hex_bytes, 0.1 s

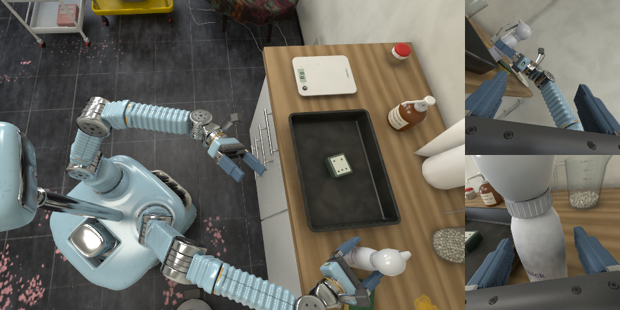R 388 670 -47, 83 21 52, 53 0 -85, 84. L 83 628 167, 64 -25 -73, -65 -67 -34, 94. Camera 1672, 5 95 32, 100 -6 0

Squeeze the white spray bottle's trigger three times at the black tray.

80280B804800800800897800800800800800800000
